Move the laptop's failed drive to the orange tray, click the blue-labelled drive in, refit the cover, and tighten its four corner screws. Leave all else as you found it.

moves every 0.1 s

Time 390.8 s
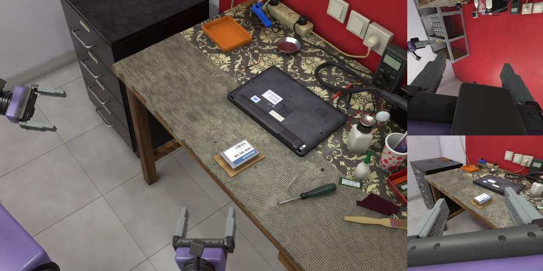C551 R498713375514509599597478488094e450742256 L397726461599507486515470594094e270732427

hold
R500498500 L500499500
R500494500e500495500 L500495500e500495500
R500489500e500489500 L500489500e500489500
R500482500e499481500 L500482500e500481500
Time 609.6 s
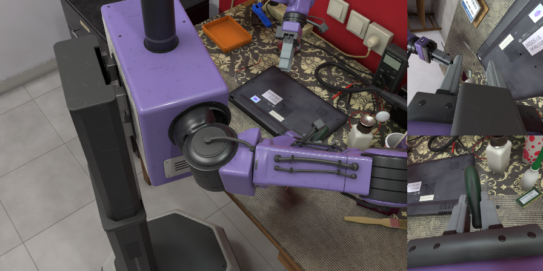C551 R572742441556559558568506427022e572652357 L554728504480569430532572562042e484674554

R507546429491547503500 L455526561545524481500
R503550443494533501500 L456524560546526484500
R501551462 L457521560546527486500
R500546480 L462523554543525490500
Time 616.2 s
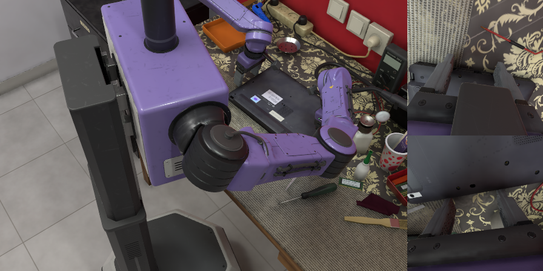C551 R591767466511598486576501565070e562689397 L532767535488598513575500566070e470674558

L505500494
R495500505
hold
hold
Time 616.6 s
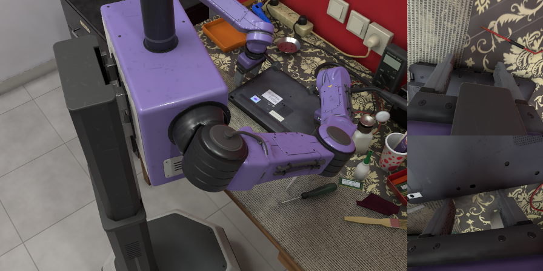C551 R591767466512598485576501565070e562688397 L532767535487598515575500566070e471674557

R495500505502500501500 L504499495
R495499506
R495498506 L504498495
R495496506 L504496495
R495495506 L504495495
R495493505 L504493495
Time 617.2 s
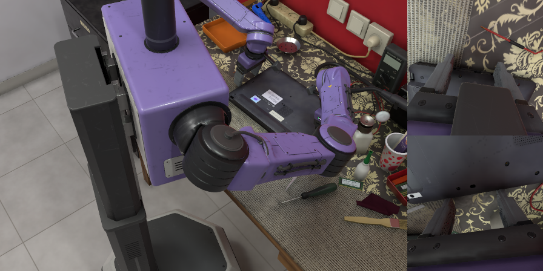C551 R591767466512598485576501566070e562688397 L532767535487598515575500566070e471674557

R495491505 L504491495
R494490505 L504489495
R494491505 L503490495
R494492505 L504491496
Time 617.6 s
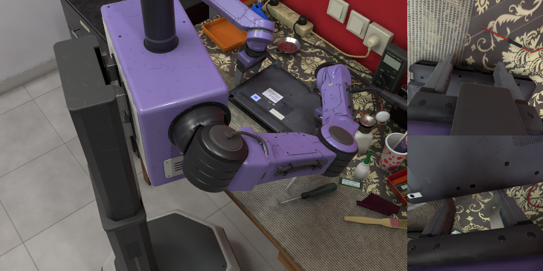C551 R591764466513598485575500566070e563687397 L532765535487598515575500566070e471673558

L504493496
hold
R494497505
hold
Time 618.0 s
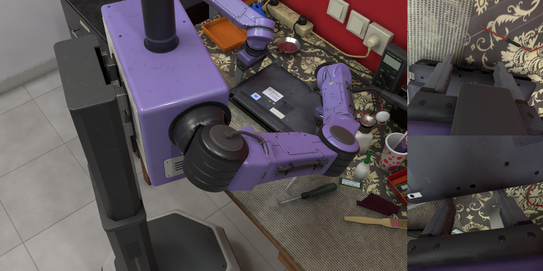C551 R591764466513598485576500565070e563687396 L532764535487598515575500566070e470672558

hold
hold
R492496506 L502496496
R489493506 L498493496
R481489507 L490489497
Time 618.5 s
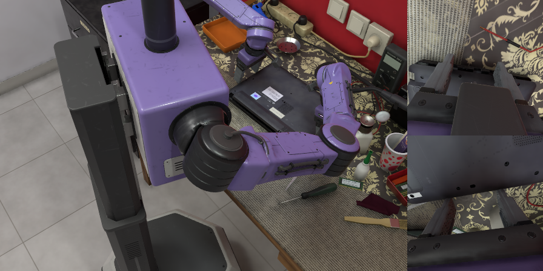C551 R591763466513598485576500565070e564686396 L531763535487598515575500566070e470672558

R470488508 L480488498
R450489509502501501500 L463490502498501498500
R430493510503503500500e499507495 L446493506499503497500
R413496511503504499500e495512498 L433496509499504497500
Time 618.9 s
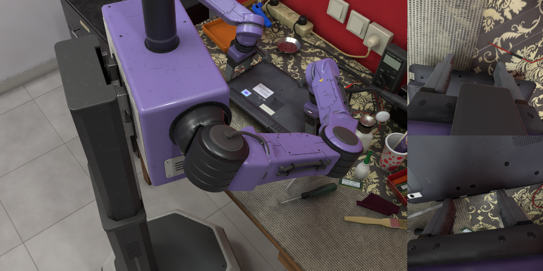C551 R583761467513598485576500565070e564686395 L524761536488598515576500565070e460669559

R404497511504504499500 L425498510500505496500
R401498511504504499500 L421499510500504497500
R400498511504504500500 L420499509500504497500
R400499511504504500500 L420498509499504497500e426462470
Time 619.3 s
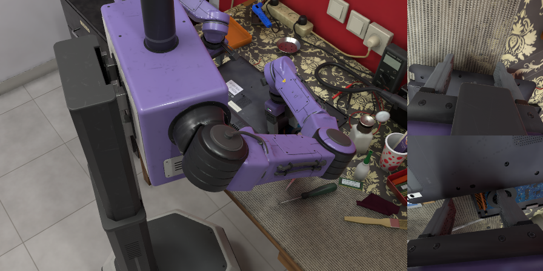C551 R556760469515598486579497561070e562689397 L500761541492598518579496561070e435661556

R401499512504504499500 L421499509499504497500e431460464
R405502511504504499500 L425501508499504497500
R415505511504503499500e470519529 L433505507500504498500
R437511509 L452511502
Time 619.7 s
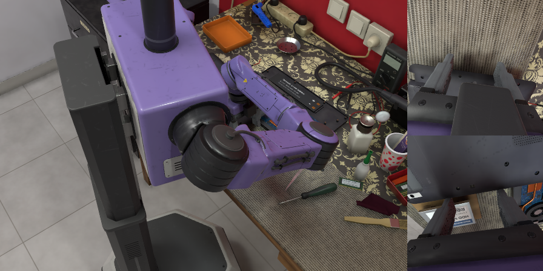C551 R525761472517598487582494556070e555694406 L473761546495598520582493557070e416650545

R460515507 L473516499
R480515506503500501500 L490517496
R490513505 L499515494
R494510505 L502512494497500499500
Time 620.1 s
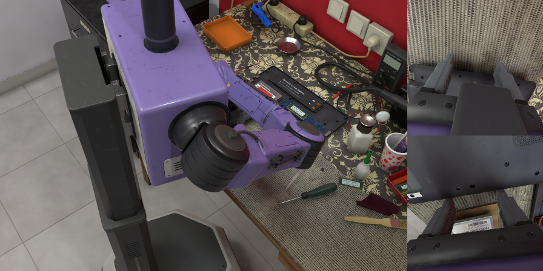C551 R516766472517598487583493556070e550698409 L465766547495598521583492556070e414649544

R495508504 L503509493
R495505504 L504506493
R496502504 L504503494
R498500503 L503501496
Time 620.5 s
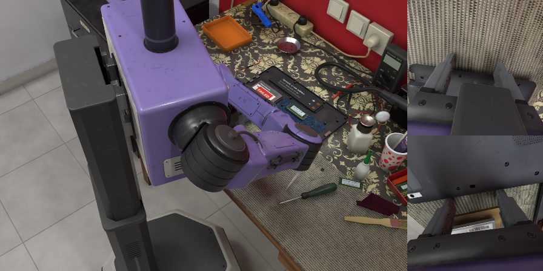C551 R516769472517598487583493556070e549699408 L465769547496598521583492556070e415650545

R499500501 L502500498
R501500498 L500500500
R502500496 L499500502
L498500503
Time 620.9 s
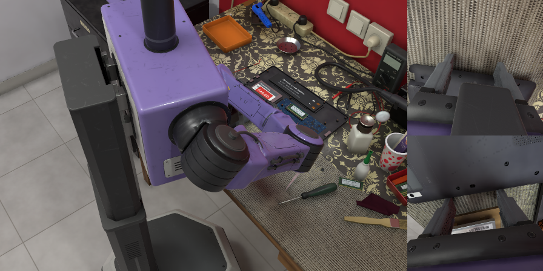C551 R516769472516598489583493556070e550699407 L465769548496598519583492556070e415650544

hold
hold
hold
hold
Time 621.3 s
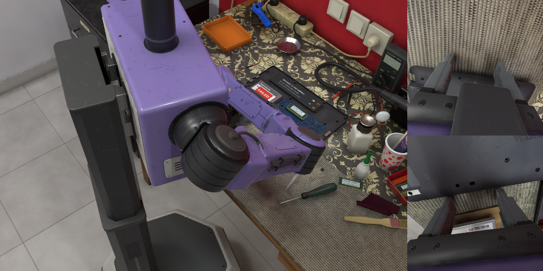C551 R516769471516598490583492556070e550699406 L465769548496598518583493556070e415649544

hold
R500494499 L500494501
R500487499 L501488504
R500475500 L502480512
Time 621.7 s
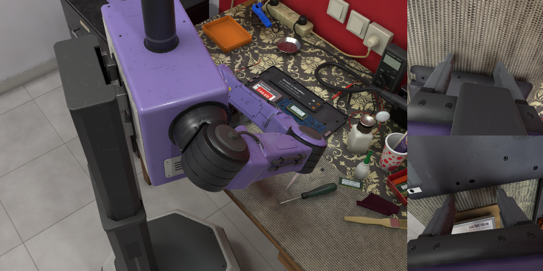C551 R516767471516598490583492556070e551699406 L465767549496598518582493556070e414648543

R502464499 L506473519500500500504
R510450495 L520466523500500499500
R520441489502501501472e527471486 L536464518498500498500
R535447482511504502500e533482456 L551472496490499492500
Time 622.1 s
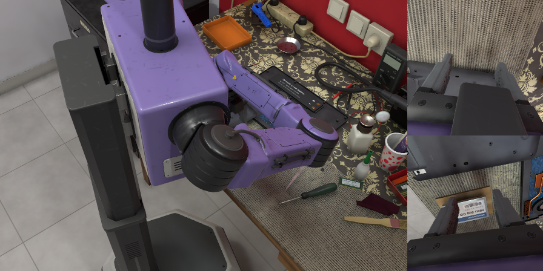C551 R520752470516598491583492555044e556692406 L471757555498598517582492556074e411645541

R548458476521508504500e532499423 L560484471482499487500
R560472469527510506500 L566494451477498483500
R567479465529511507500 L569498441476498482500
R572483462529511507500 L574500443476498483500
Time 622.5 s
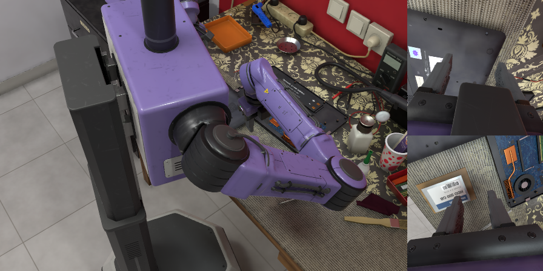C551 R537742461509598517589485544042e565693379 L491755542514599495580492560074e415650544

R573484462529511508500 L578500448475498483500
R574485461528511509500e470504390 L582500456474498483500
R575485461528510510500e463498402 L585500460474498483500
R575485460528510511500 L586499463474498483500
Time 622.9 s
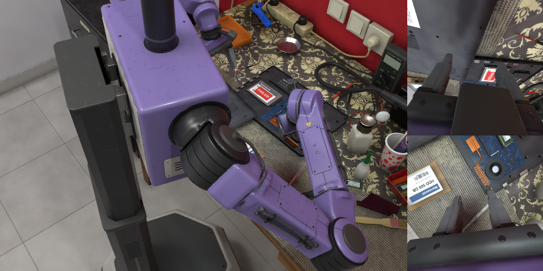C551 R559737450502590544594484529042e558695345 L516755528531590470577495563074e427659552

R575484460528509511500 L587498465474498483500
R575483460528509513500e471477444 L587498466474498483500
R576482460527509514500e480472457 L584498469475498484500
R577481459527508515500e488472470 L562499477482498488500
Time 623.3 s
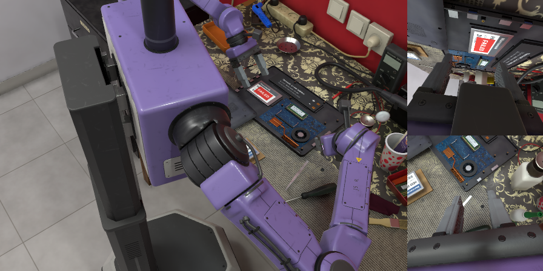C551 R581733438494574567598492517042e549689326 L542754517545573448576500565074e447665559

R574481461526508514500e493481482 L537499487e528514501
R556484470520506510500
R533490482
R514495492506502502500
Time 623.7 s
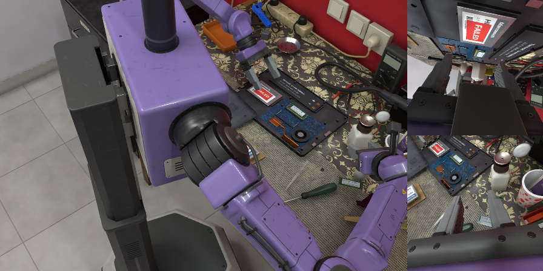C551 R597728430491559580599499511042e548684322 L548754515548568444575500566074e454668559

L500501500
hold
hold
L500513500499500500500
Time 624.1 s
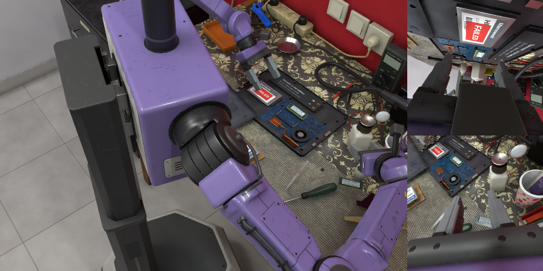C551 R598728429491557581599500511042e548684322 L548754515549567444575500566074e454668559

L500525501
R500500500 L500530501
L500526501
L500520500
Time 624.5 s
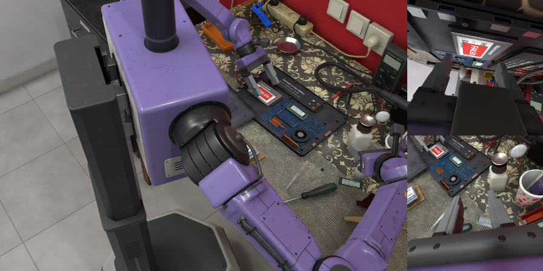C551 R598728429492557581599500510042e548684322 L548762516549567444575501566074e458672559

L500514500
L500509500
hold
hold
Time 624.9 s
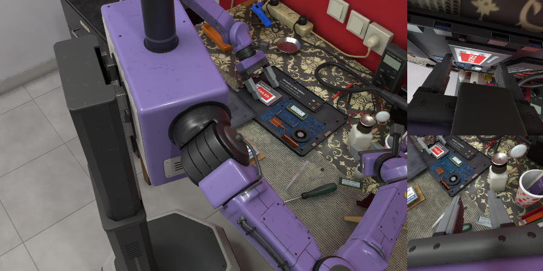C551 R598728429492557581599500510042e548684322 L549765516549567444575501566074e459674558

L500501500500500500460
L500501500500500500460
L500501500501500500460
L500501500501500500490
